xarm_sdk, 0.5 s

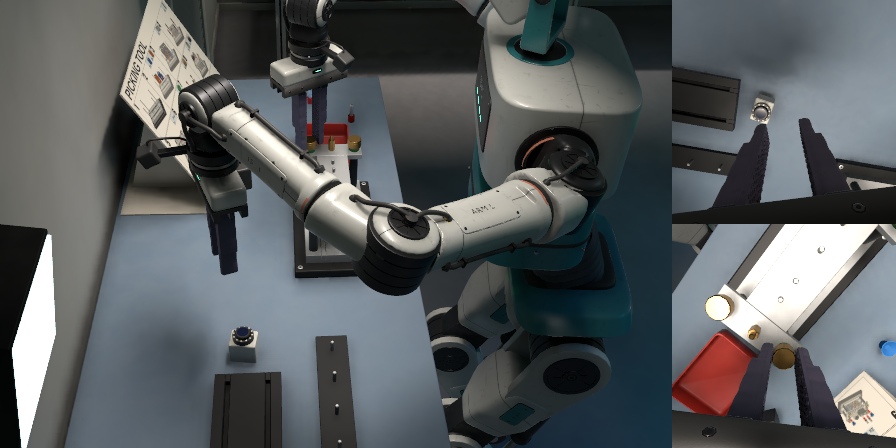R 432 -78 146, 0 0 -100, 77 63 0, 25. L 519 279 181, 0 0 -100, 46 -89 0, 34. Base. Camera 301 1118 981, 5 -76 -65, -100 -8 2
right.set_servo_cartesian([432.1, -78.3, 146.1, 179.9, 0.0, 129.3])
right.set_gripper_position(164)
left.set_servo_cartesian([519.2, 279.5, 180.8, 180.0, -0.1, 27.1])
left.set_gripper_position(223)
base.move(0.0, 0.0, 0.0)

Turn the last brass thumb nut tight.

right.set_servo_cartesian([431.9, -78.2, 145.8, 179.9, 0.0, 93.9])
right.set_gripper_position(224)
left.set_servo_cartesian([519.2, 279.8, 180.1, 180.0, -0.1, 27.2])
base.move(-0.2, 0.0, 0.0)
